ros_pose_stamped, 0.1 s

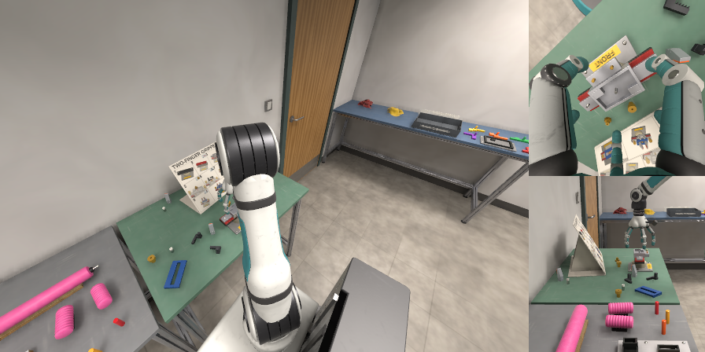R 460 -278 138, 0 -1 -100, 100 -9 0, 134, tips 0 -74 147, 71 -23 147, 44 61 147, -44 61 147, -71 -23 147. Base. Camera -7 117 771, 47 -62 -63, -80 -60 0
pose: {position: {x: 0.4599, y: -0.2782, z: 0.1375}, orientation: {x: 0.737, y: 0.676, z: -0.004, w: 0.002}}
gripper: {position: 0.1336}
thumb: {thumb_x: 0.0000, thumb_y: -0.0744, thumb_z: 0.1470}
index: {index_x: 0.0713, index_y: -0.0231, index_z: 0.1467}
middle: {middle_x: 0.0441, middle_y: 0.0608, middle_z: 0.1471}
ring: {ring_x: -0.0441, ring_y: 0.0606, ring_z: 0.1471}
little: {little_x: -0.0713, little_y: -0.0233, little_z: 0.1469}
base: {forward: 0.0000, left: 0.0000, turn_left: 0.000}

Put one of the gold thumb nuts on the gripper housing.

pose: {position: {x: 0.4699, y: -0.2793, z: 0.1406}, orientation: {x: 0.720, y: 0.694, z: 0.002, w: 0.023}}
gripper: {position: 0.1191}
thumb: {thumb_x: 0.0000, thumb_y: -0.0700, thumb_z: 0.1470}
index: {index_x: 0.0602, index_y: -0.0200, index_z: 0.1467}
middle: {middle_x: 0.0380, middle_y: 0.0518, middle_z: 0.1471}
ring: {ring_x: -0.0380, ring_y: 0.0526, ring_z: 0.1471}
little: {little_x: -0.0612, little_y: -0.0193, little_z: 0.1469}
